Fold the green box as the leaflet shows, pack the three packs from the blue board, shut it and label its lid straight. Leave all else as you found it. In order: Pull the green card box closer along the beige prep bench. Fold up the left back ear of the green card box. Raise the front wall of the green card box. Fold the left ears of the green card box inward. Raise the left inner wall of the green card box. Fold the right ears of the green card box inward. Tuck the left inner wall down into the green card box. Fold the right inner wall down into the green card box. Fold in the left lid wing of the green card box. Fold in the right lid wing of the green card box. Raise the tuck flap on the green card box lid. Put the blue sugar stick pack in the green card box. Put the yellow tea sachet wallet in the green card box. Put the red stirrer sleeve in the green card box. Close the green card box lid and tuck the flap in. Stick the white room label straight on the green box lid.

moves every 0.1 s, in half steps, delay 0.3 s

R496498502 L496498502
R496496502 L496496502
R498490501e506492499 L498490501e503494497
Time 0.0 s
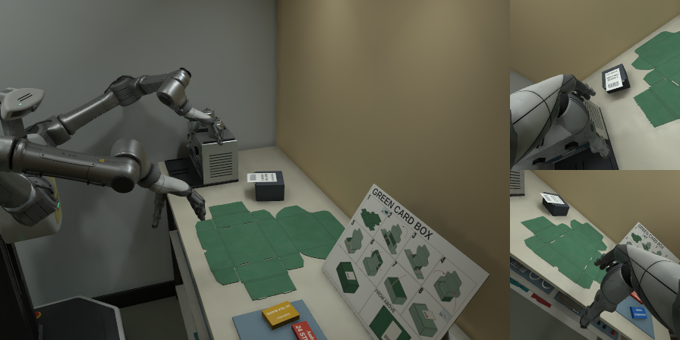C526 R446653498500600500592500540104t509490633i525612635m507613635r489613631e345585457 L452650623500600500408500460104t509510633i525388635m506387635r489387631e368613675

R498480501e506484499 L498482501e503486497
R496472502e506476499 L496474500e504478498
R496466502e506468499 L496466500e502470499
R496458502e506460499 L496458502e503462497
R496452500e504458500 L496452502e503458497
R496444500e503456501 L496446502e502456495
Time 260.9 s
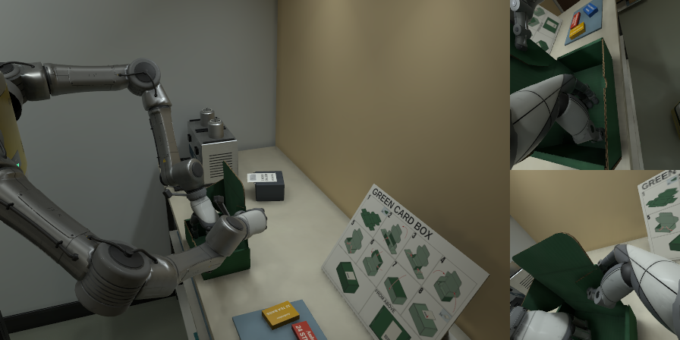C526 R491666520468547582593501536005t516535632i523555633m506556634r489557630e437621398 L457700536484598514427479565052t513483634i525415636m507415636r488415632e410579590

R504494489t500501499i499501499r500501500
R508490483t500500499m500501499
R509486476i500501500m500501500r500502500
R516478461t500500499i500501500m500501500 Li502478499
R522470445t500499500i500503500m500503500r500503500
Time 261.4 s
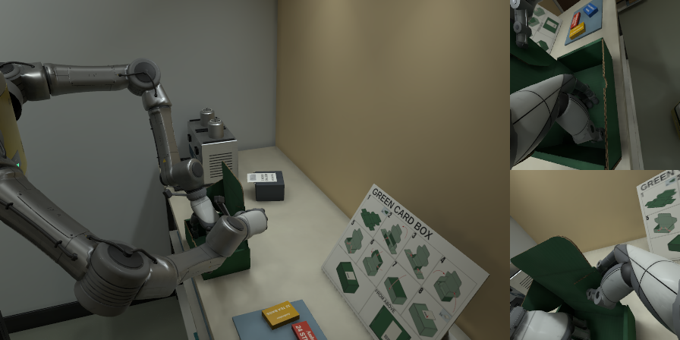C526 R491665518468547582593501536008t516533633i524556634m506557634r489558630e437620397 L457700536484598513427479565052t513483634i525415636m506415636r488415632e410579590

R525464437t499494501i500511500m500510500r500509500e496466465
R524464440t498489502i500517501m500517501r500514501e495468467
R520474450t498487501i501518501m500518501r500517501e498470475
R514480468t498487501i501515501m500515501r499516501e500478485
R506490484i501511500m500510500r499512500e499490494
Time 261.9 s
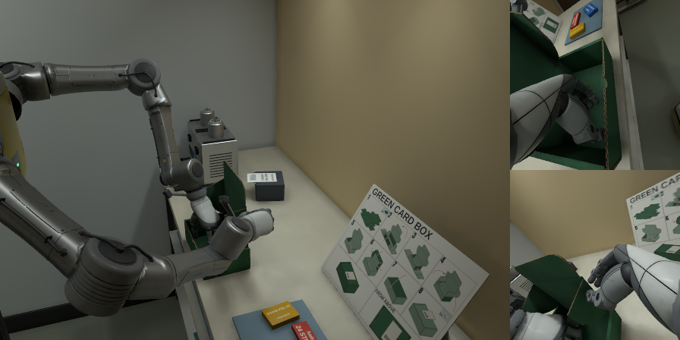C526 R496658505468547582593500536021t515528633i524564634m506565634r489565630e436611388 L457700536484598514427479565052t513483634i525415636m507415636r488415632e410579590

Ri500506500e503496501 Lm500499500
Rt500500499 Li502477499
hold
R501500502t500502500
Rt500502500
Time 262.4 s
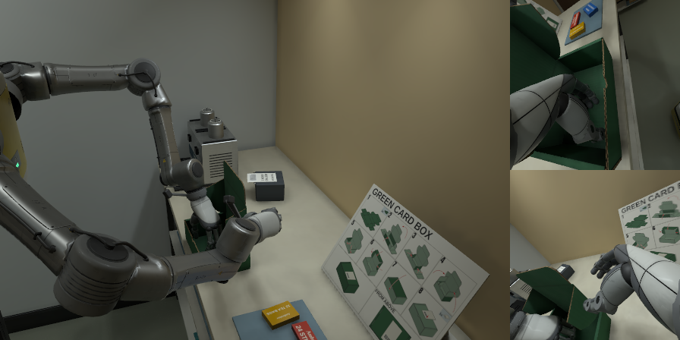C526 R499654499468547582593501536056t512513634i525584635m506585635r488585631e436608385 L457700536484598514427479565052t513483634i525416635m507415635r488415632e410579590

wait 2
Rt500501500
Lm499500500
R500498500
hold
R498494501497500497500t500503500i500497500m500497500r500497500
R498484501491498493500t501506500i500494500m500494500r500493500 Li501477498m501500500
R497470499484498489500t501509500i500491500m500491500r500490500
R494456496478498485500t500500501i500500501m500501500r500495500
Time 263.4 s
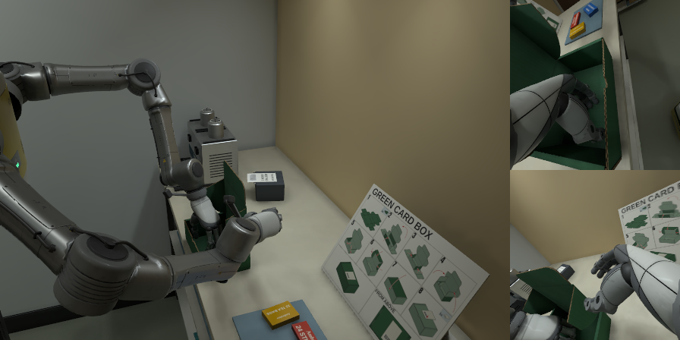C526 R499654499468547582593501536052t513516634i525585635m506585635r488585631e436607385 L457700536484598513427479565052t513483634i525415635m506415635r488415632e410579590

R491446495472498481500t500505500i500498500m500499500r500496500
R491442495470498480500t500499500m500499500r500499500 Li501477500
R492444497470498480500t501504500i500494500m500496500r500497500
R493446499470496480500t501504500m500496500
R489450505470496480500m500496500 Li501478500
